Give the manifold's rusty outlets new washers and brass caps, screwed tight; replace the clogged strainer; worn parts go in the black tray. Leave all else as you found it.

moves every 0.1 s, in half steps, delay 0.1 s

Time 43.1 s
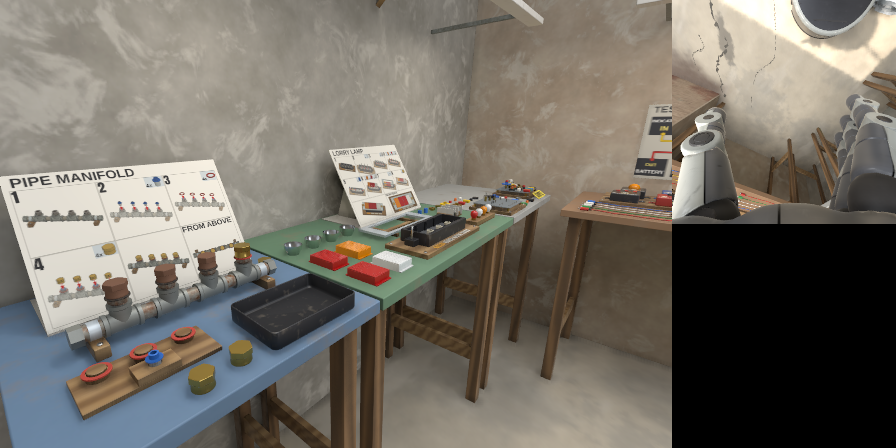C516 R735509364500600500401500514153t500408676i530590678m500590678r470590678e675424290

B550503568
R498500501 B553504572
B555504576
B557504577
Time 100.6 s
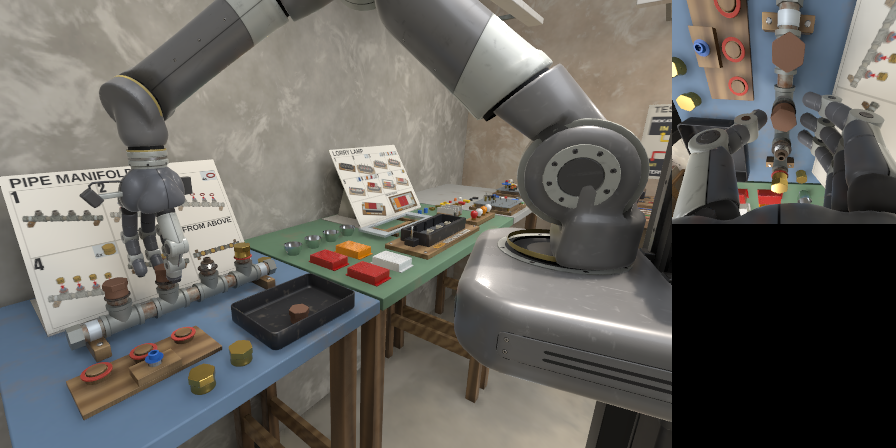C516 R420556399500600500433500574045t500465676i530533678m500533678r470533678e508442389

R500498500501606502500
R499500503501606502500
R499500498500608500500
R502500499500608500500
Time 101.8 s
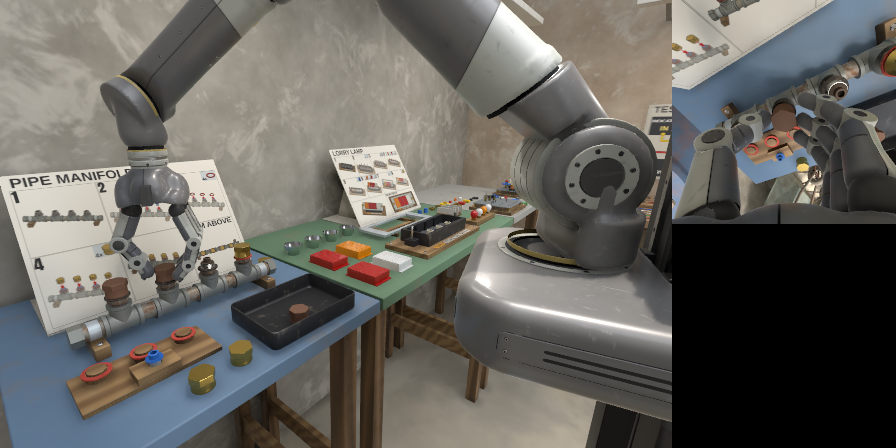C516 R420556399500600500595500531032t500471676i530525678m500527678r470525678e504441374

R501500502500472500500t500524490i500489496m500488496r500489496e506498515
R501500502500426500500t500521491i500492497m500489496r500492497
R504498502500398500500t500520493i500494499m500486496r500494499
R505498504500390500500t500518494m500484496
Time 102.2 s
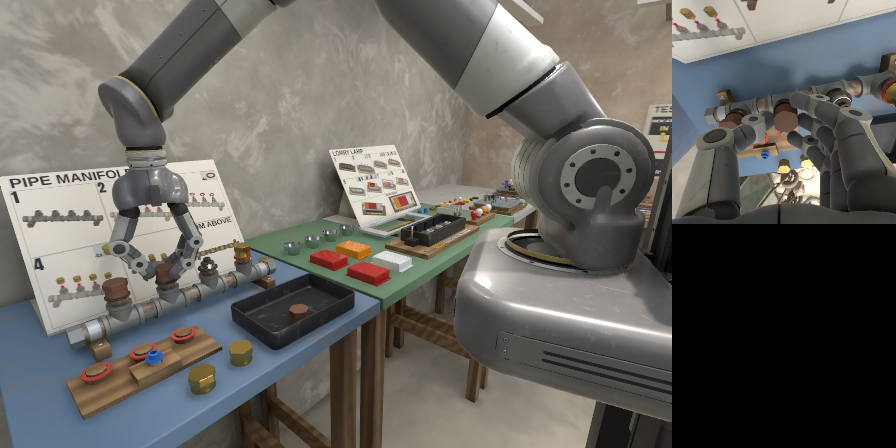C516 R420556398500600500572500570029t500476674i530515674m500528678r470515674e505441378

R505498504500390500500t500516495i500499501m500485497r500499501
R503498505500390500500t500513496i500501501m500488498r500501501
R503498505500390500500t500509497i500504501m500490498r500504501
R501498506498392501500t500506498i500505501m500492498r500505501e512502537
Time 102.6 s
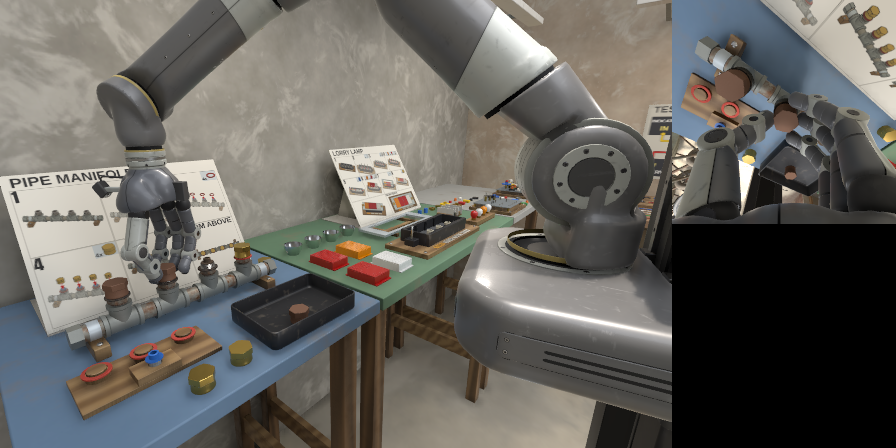C516 R420556398500600501497499600029t500475675i530515675m500528678r470515675e506441383

R501500506498394501500t500503499i500506501m500494498r500506501
R500500504500396500500t500502500i500505502r500505502
R499500503500396500500t500505499i500503501m500493498r500503501
R499500503500394500500t500509497i500499500m500491498r500499500
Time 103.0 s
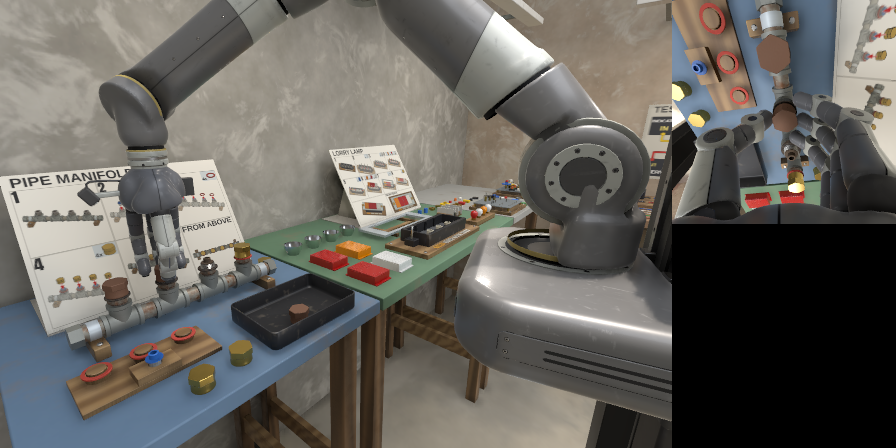C516 R421556399500600500426500568031t500473676i530521677m500527678r470521677e508442390

R499500503500394500500t500510497
R499500503500396500500i500497499m500491498r500497499e507510533
R498500501500398500500
R498500501500398500500i500499500r500499500
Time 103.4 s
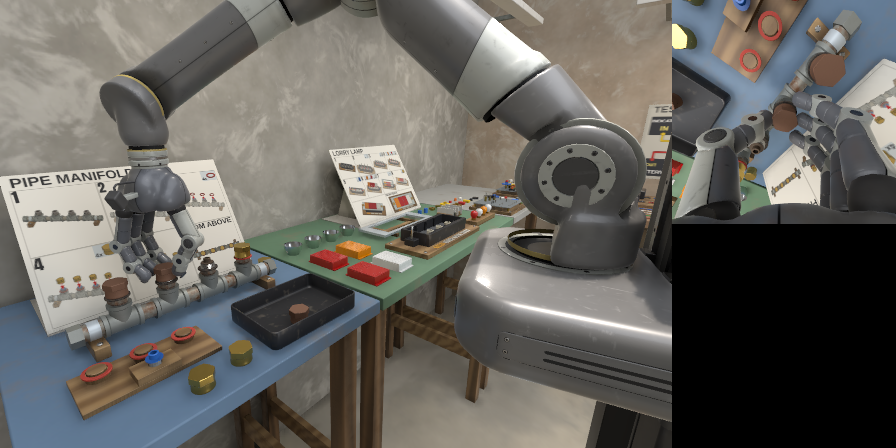C516 R421556399500600500400500494030t500474676i530519676m500527678r470519676e510444396

R498498501500396500500t500508498
R497500499500396500500t500507498i500501501m500492498r500501501
R499500498500396500500t500506498m500493498
R499500498500396500500t500505499i500502501r500502501
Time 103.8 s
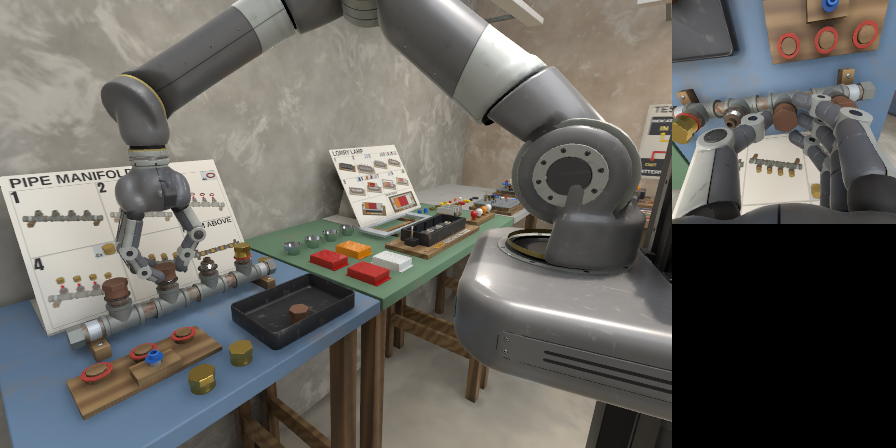C516 R421556399499600500434500425030t500474676i530519677m500527678r470519677e511445401

R499500498499396498500t500504499m500494499e502516529
R499500498502398499500t500503499i500502500r500502500
R500500500500398500500t500503499m500495499
R501500497500400500500t500502499i500502500e505520529
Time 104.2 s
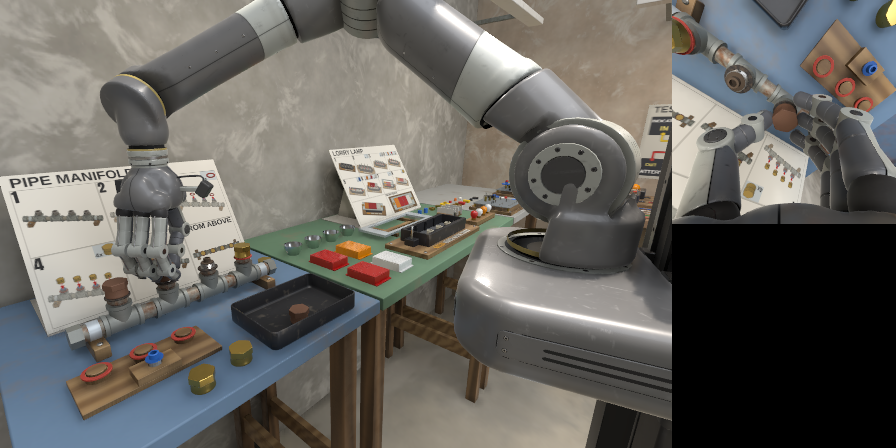C516 R420556399500600500507500400031t500473676i530521677m500527678r470521677e511448406

R502500499500402500500t500504499i500501500m500494498e507528540
R502500499500402500500t500507498i500499500m500493498r500499500e507544556
R502500499502416499500t500505499m500496499e504552560
R501500502500454500500t500501500i500499500m500499500r500499500
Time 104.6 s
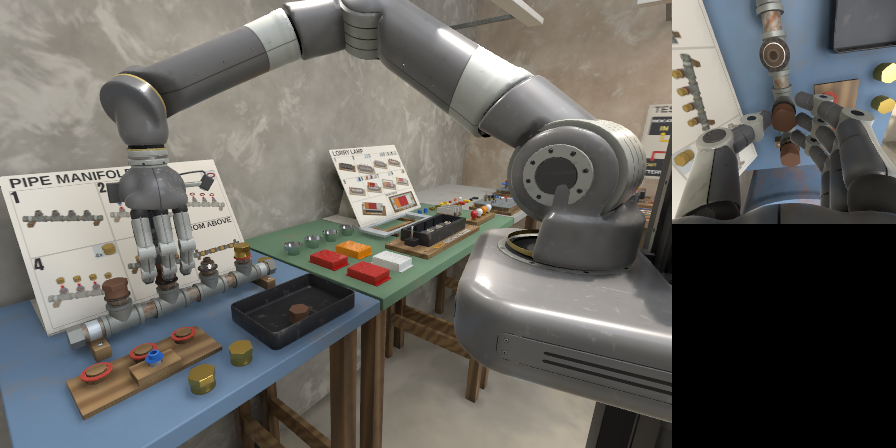C516 R420556399500600500566500425031t500472676i530521677m500526678r470521677e513454414

Rt500499500i500502500m500502500r500502500
R502500499500504500500t500497500i500504500m500503500r500504500
R500502500500526500500t500496500i500505500m500504500r500505500e497488486
R500502500500566500500t500494500i500509500m500506500r500509500e493460451
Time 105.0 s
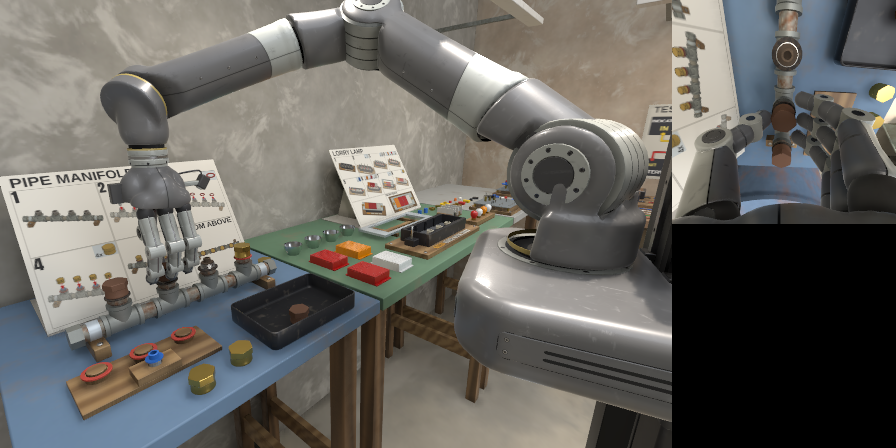C516 R421556399500600500572500431035t500470676i530523677m500528678r470523677e513458419

R501498497500596500500i500508501r500508501e488440422
R499496498500604500500i500507501m500503500r500507501
R499496503500604500500m500501500
R500500504500604500500
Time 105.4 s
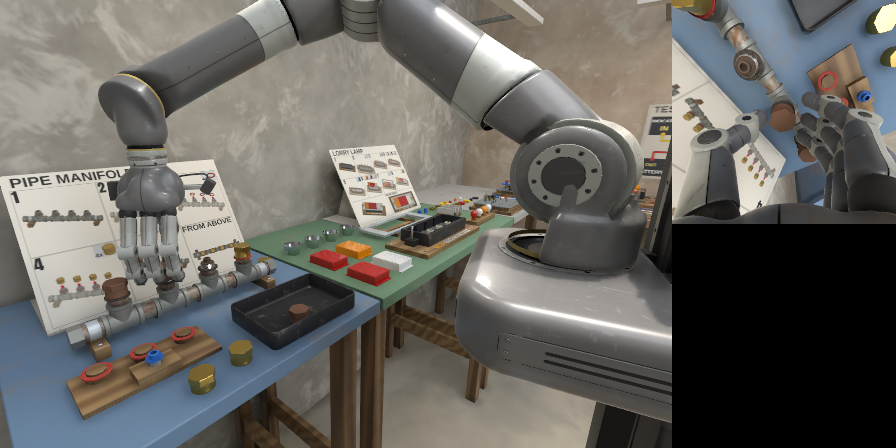C516 R420556398500600500510500401045t500465676i530532678m500533678r470531678e511449407

R500498500500602500500
R501498497500602500500
R500500500500602500500
R503502501500602500500
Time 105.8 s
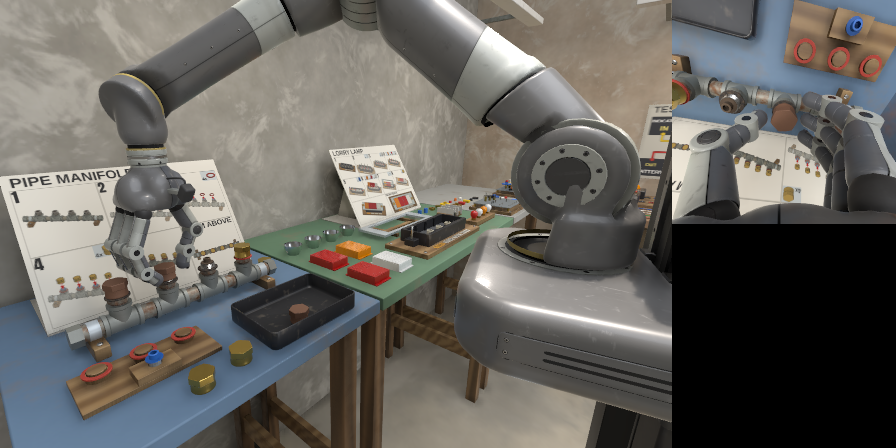C516 R420556399500600500436500423045t500465676i530533678m500533678r470532678e511446401

R500500500500602500500
R500498500500602500500
R500500500500602500500
R502500499500602500500
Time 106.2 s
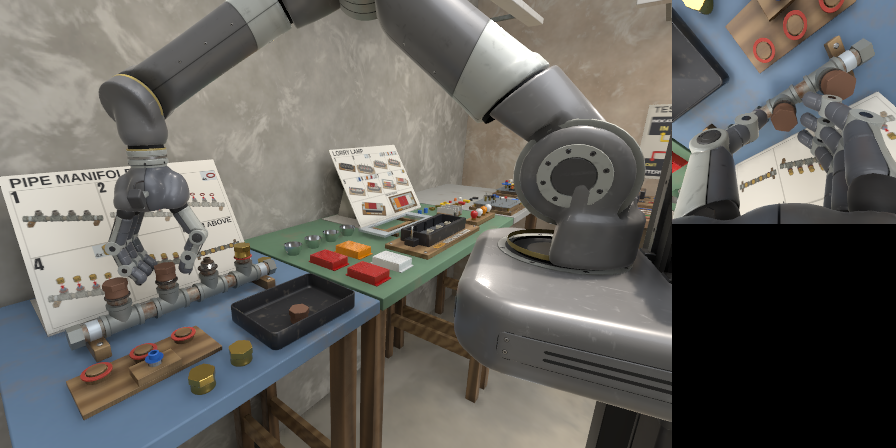C516 R420556399500600500400500501045t500465676i530533678m500533678r470532678e509443394

R502500499501602502500
R500500500501602502500
R500498500500602500500
R498498501500602500500
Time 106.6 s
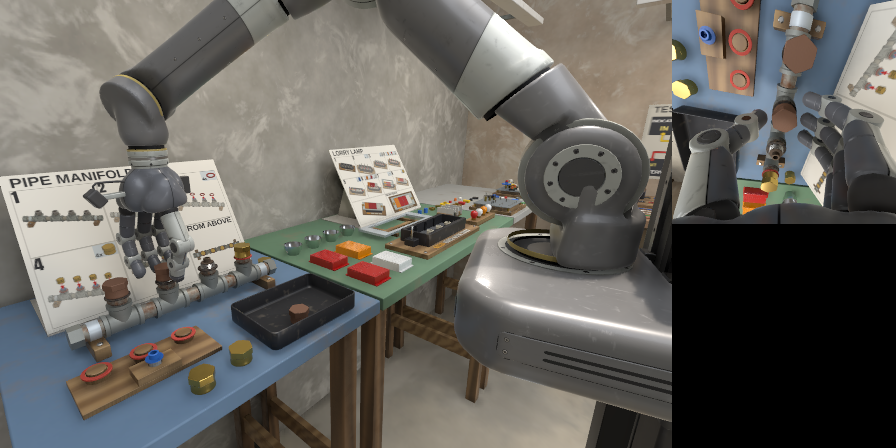C516 R421556399500600500423500564045t500465676i530533678m500533678r470532678e508442389

R500500500500604500500e495496480
R500500500500606500500
R500500500500606500500
R500500500501606502500
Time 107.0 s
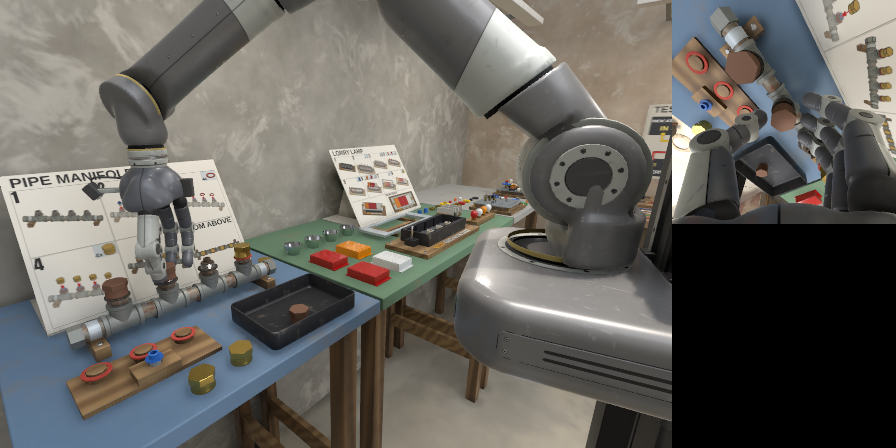C516 R420556399500600500504500600045t500465676i530533678m500533678r470532678e506441382

R502500499501606502500
R502500499500608500500
R500500500500608500500t500506500i500495500m500494500r500495500
R500500500500606500500
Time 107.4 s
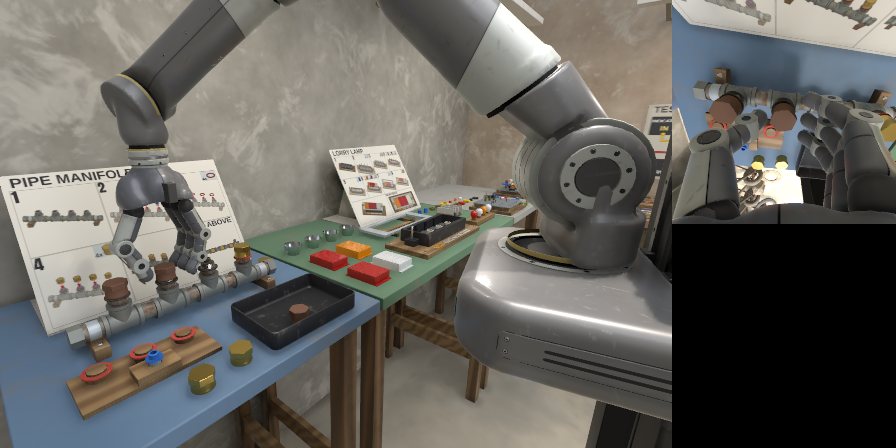C516 R421556399500600500569500572045t500465676i530533678m500533678r470532678e505440377

R500500500500586500500t500506500i500495500r500495500
R500500500500544500500t500506500i500495500m500494500r500495500e499500494
R500500500t500504499i500499500m500498500r500499500
Rt500513496i500494498m500493498r500494498
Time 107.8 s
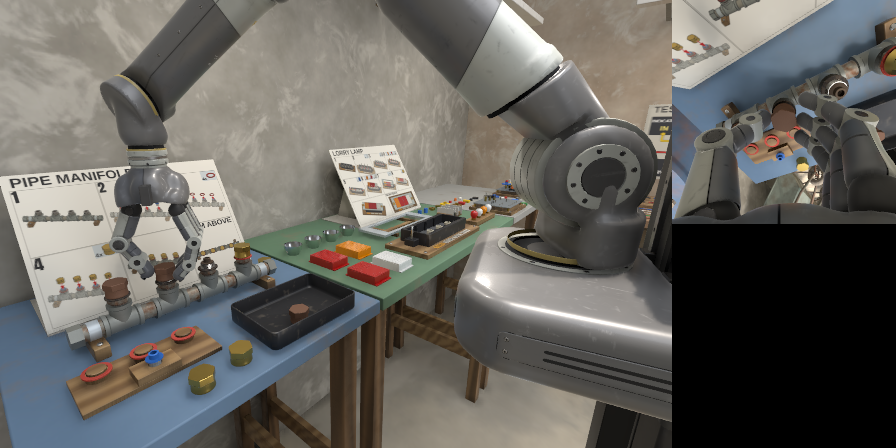C516 R420556399500600500595500530032t500471677i530526678m500526679r470526678e504440373

Rt500522491i500490496m500489496r500490496
R500500500500478500500t500522491i500489497r500490497
R503498501500434500500t500520492m500487496r500492498
R505498502500402500500t500516494i500497500r500497500
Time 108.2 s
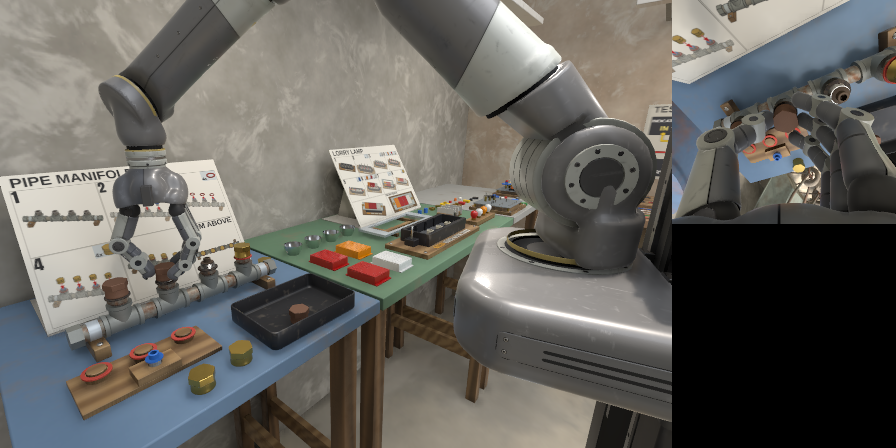C516 R420556398500600500586500551029t500476675i530516675m500527678r470516675e504441374

R506498503500392500500t500513496i500501501m500487497r500500501
R505496504500390500500t500510497i500503501m500490498r500503501
R505498504500390500500t500508498i500504501m500491498r500504501
R503498505500390500500t500506498i500504501m500493498r500504501
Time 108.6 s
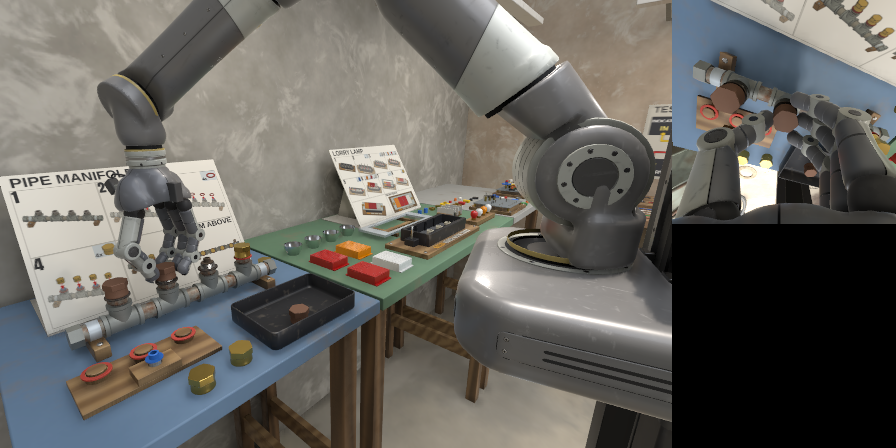C516 R420556398500600500522500598030t500475675i530518676m500527678r470518676e506440380

R502498503500390500500t500505498i500504501r500504501e512502537
R502498503500390500500
R500498504498392501500m500492498
R499498503500394500500t500509497i500499500m500491498r500499500
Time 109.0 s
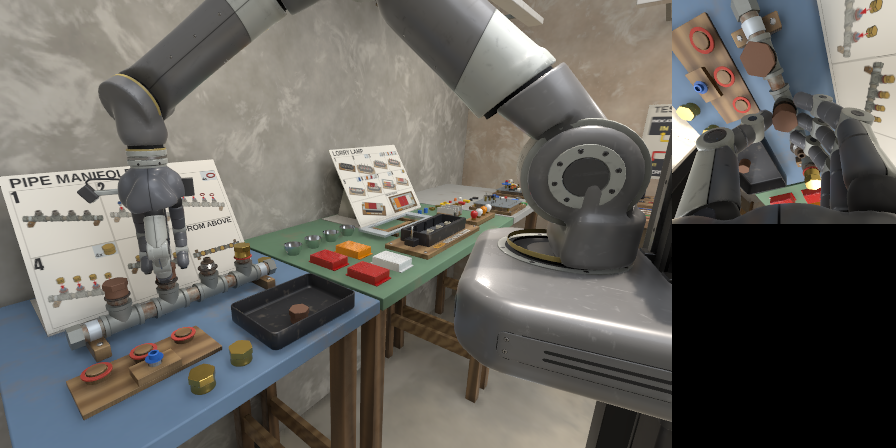C516 R420556398500600501451499587030t500474676i530521677m500527678r470521677e507441385

R499498503500394500500t500512496i500497499m500490497r500497499
R499498503500394500500t500513496
R499498503500396500500m500490497
R499498503500396500500i500499500r500499500
